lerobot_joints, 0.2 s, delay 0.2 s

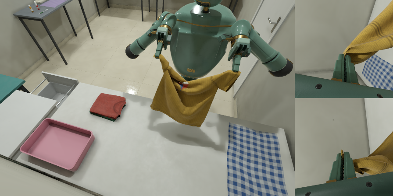R joints 76 30 -36 135 143 154 77, 482 -171 523, 93 2 -37, -37 -1 -93, 4. L joints 85 38 -48 134 92 -141 29, 485 176 521, 92 1 -38, -38 0 -92, 2. Torso joints 387. Base. Camera 1075 -5 964, -58 -23 -78, -32 95 -3
{"right_j1.pos": 75.7, "right_j2.pos": 29.6, "right_j3.pos": -36.5, "right_j4.pos": 135.5, "right_j5.pos": 143.3, "right_j6.pos": 154.3, "right_j7.pos": 77.1, "right_grip.pos": 4, "left_j1.pos": 85.5, "left_j2.pos": 38.3, "left_j3.pos": -47.9, "left_j4.pos": 134.4, "left_j5.pos": 92.0, "left_j6.pos": -141.4, "left_j7.pos": 29.0, "left_grip.pos": 2, "t1.pos": 387.5, "forward.pos": 0.0, "left.pos": 0.0, "turn_left.pos": 0.0}

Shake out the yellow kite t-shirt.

{"right_j1.pos": 75.3, "right_j2.pos": 29.1, "right_j3.pos": -36.4, "right_j4.pos": 134.9, "right_j5.pos": 143.1, "right_j6.pos": 153.6, "right_j7.pos": 77.1, "right_grip.pos": 1, "left_j1.pos": 84.6, "left_j2.pos": 38.2, "left_j3.pos": -47.4, "left_j4.pos": 134.0, "left_j5.pos": 90.9, "left_j6.pos": -140.5, "left_j7.pos": 27.5, "left_grip.pos": 0, "t1.pos": 387.4, "forward.pos": -37.2, "left.pos": -14.7, "turn_left.pos": 0.0}
